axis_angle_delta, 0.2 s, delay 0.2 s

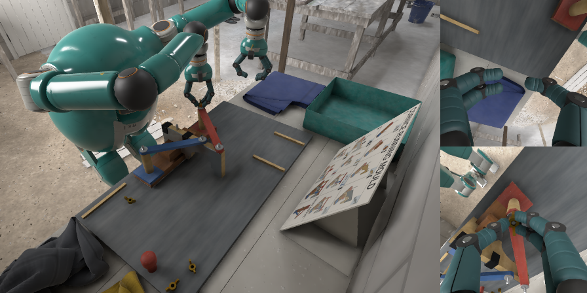R 325 138 155, 0 0 -100, 67 74 0, 6, tips 0 -15 146, 12 8 146, -12 8 146. L 428 305 204, 0 -1 -100, -94 -35 1, 28, tips 0 24 129, 12 -22 131, -12 -22 131. Base. Camera 871 -473 686, -45 59 -67, 81 59 -2

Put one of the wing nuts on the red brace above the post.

right position: 0.0 -0.1 -0.1; rotation: 0.00 0.00 -1.00 47.3; gripper: 0.0; thumb: 0.0 1.5 -0.7; index: 0.0 -1.0 -0.5; middle: 0.0 -1.0 -0.5
left position: 0.0 0.0 0.0; gripper: 2.9; thumb: 0.0 0.0 0.0; index: 0.0 0.0 0.0; middle: 0.0 0.0 0.0
